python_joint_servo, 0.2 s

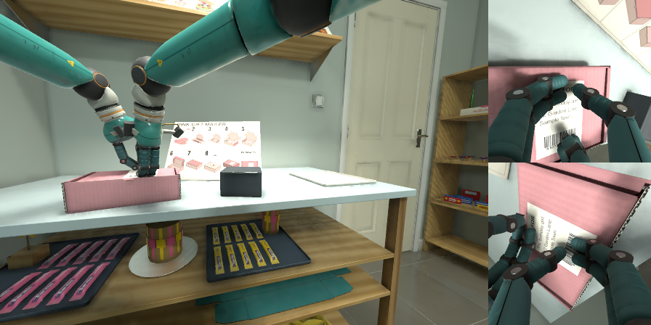R joints 136 14 -103 52 -76 50 31, 648 194 886, 41 31 -86, -69 -51 -52, 6, tips 0 -13 145, 12 9 146, -12 10 146. L joints 128 62 -109 64 -53 49 -55, 729 223 893, 37 -32 -87, 21 -89 41, 6, tips 0 12 145, 12 -11 146, -12 -11 146. Torso joints 363. Base. Head -8 6. Camera 182 -13 949, 99 -14 -10, -14 -99 0
right.servo_j([2.366, 0.240, -1.801, 0.910, -1.321, 0.864, 0.548])
right.gripper.move(0.006)
right.move_thumb(0.000, -0.013, 0.145)
right.move_index(0.012, 0.009, 0.146)
right.move_middle(-0.012, 0.010, 0.146)
left.servo_j([2.239, 1.084, -1.906, 1.125, -0.922, 0.860, -0.962])
left.gripper.move(0.006)
left.move_thumb(0.000, 0.012, 0.145)
left.move_index(0.012, -0.011, 0.146)
left.move_middle(-0.012, -0.011, 0.146)
torso.move(0.363)
base.move(0.000, 0.000, 0.000)
head.move(-0.138, 0.106)

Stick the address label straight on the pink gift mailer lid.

right.servo_j([2.350, 0.228, -1.805, 0.899, -1.318, 0.869, 0.540])
right.gripper.move(0.028)
right.move_thumb(0.000, -0.012, 0.145)
right.move_index(0.012, 0.033, 0.151)
right.move_middle(-0.012, 0.031, 0.151)
left.servo_j([2.239, 1.109, -1.924, 1.185, -0.943, 0.839, -0.938])
left.gripper.move(0.022)
left.move_thumb(0.000, 0.013, 0.145)
left.move_index(0.012, -0.012, 0.147)
left.move_middle(-0.012, -0.042, 0.153)
torso.move(0.362)
